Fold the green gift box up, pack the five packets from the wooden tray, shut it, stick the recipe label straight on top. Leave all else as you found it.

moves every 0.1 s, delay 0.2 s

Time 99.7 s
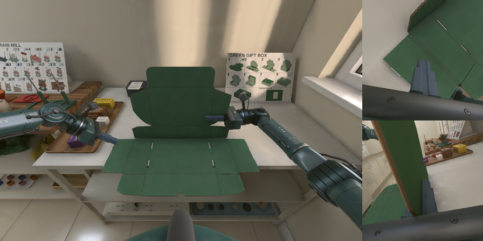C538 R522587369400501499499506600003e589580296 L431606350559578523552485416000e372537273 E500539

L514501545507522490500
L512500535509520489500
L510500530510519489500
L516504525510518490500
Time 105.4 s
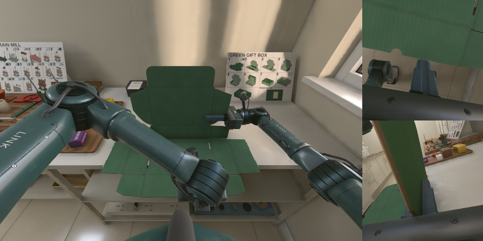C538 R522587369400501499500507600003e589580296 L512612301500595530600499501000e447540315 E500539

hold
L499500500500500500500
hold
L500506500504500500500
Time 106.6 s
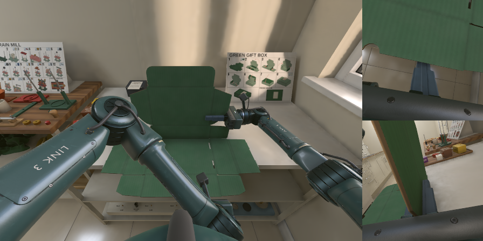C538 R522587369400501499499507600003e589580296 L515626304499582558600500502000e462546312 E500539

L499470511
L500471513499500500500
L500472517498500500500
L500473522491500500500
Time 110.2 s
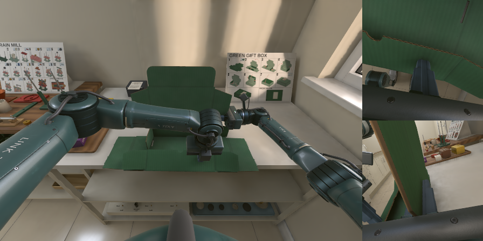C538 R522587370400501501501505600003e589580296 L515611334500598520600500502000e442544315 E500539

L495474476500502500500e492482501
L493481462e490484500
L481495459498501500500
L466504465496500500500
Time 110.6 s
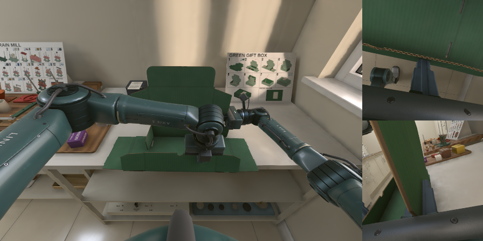C538 R522587369400501500500506600003e589580296 L513604326500598520600500499000e440541315 E500539

L452505478495500500500
L443504488495500500500
L437503493495500500500
L437503493495500501500
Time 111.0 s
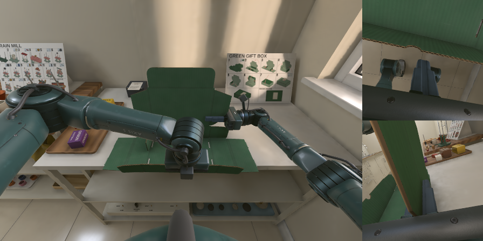C538 R522588369400501500500506600003e589580296 L495605313501599514600500499000e420540312 E500539

L437503493495500501500
Re501499501 L442502494496500501500e445496466
L463501496497500500500
L487501499
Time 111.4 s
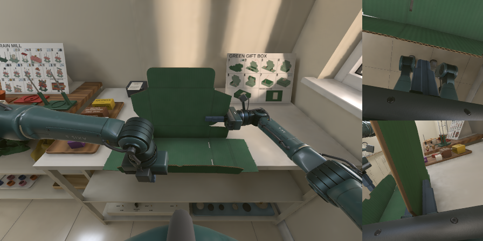C538 R522588369400501500500506600003e589580296 L471606310500600509600500499000e400540303 E500539

hold
hold
hold
hold
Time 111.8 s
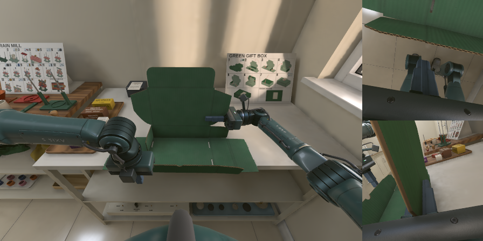C538 R522588369400501500500506600003e589580296 L465606310501600507600499499000e391539297 E500539

L500500501
hold
L500500501
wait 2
L479510507498500500500
L460518514495500500500
L455518521495499500500
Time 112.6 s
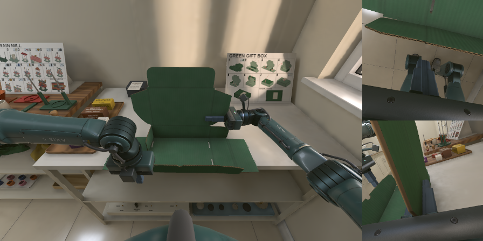C538 R522588369400501500500506600003e589580296 L462607311500600506600500499000e389540295 E500539

L464512526496500501500
L479503532497500501500
L494496537498500500500
L508492539498500500500
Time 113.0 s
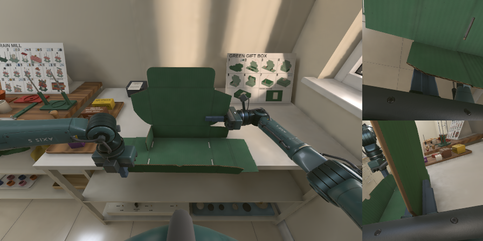C538 R522588369400501500500506600003e589580296 L447613320500600500600500499000e382542288 E500539

L517492537498500500500e525495525
L527493530498500500500e530496527
L533495522498500500500e533499526
L539497512497500500500e534501524
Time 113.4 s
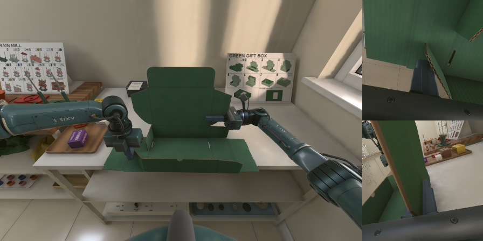C538 R522587369400501500500506600003e589579296 L451610335500600496600500499000e389541295 E500539

L541499503e533500520
L540502491498500500500
L536504482498500500500
L530506473497500500500
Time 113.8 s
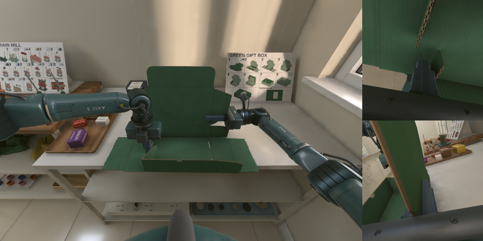C538 R522587369400501500500506600003e589580296 L468608339500600493600500499000e403540305 E500539

L523507471
L512505481
hold
hold
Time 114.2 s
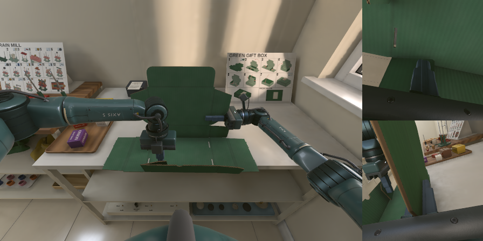C538 R522587369400501500500506600003e589580296 L479610329500599490600500499000e411542309 E500539

L498500502
L491498514
L482495526501500500500
L475494528502500500500
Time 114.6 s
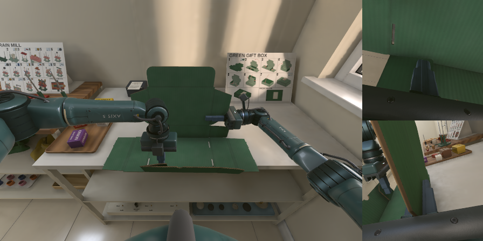C538 R522587369400501500500506600003e589580296 L478610330500599490600500499000e410542308 E500539

L470495523502500500500
L465497515503500500500
L463499507503500500500
L463502497502500500500
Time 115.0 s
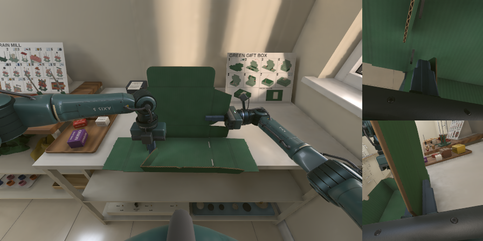C538 R522587369400501500500506600003e589580296 L468608339500600492600500499000e406541306 E500539

L463503491503500498500
L460502490509502487500
L456499492514504476500
L453497493517505471500
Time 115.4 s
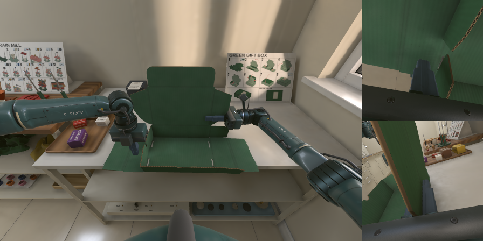C538 R522587369400501500500506600003e589580296 L452609337503600498600497499000e393541298 E500539

L455496493517505470500
L458497492515504472500
L460499493512504474500
L461505493509506475500
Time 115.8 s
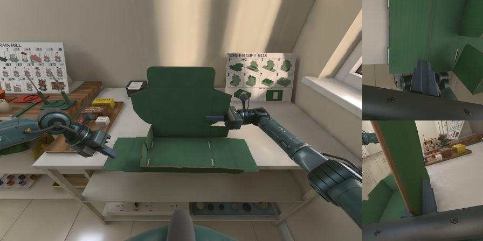C538 R522587369400501500500506600003e589580296 L433607334544588519590458487000e369544266 E500539

L462511491505508475500
L468513491503508478500
L483506496502505486500
L496501499
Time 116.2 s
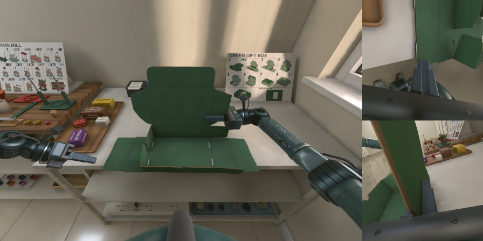C538 R522587369400501500500506600003e589580296 L414611329576561522565429473000e365546250 E500539

hold
hold
hold
L516493487499497509500
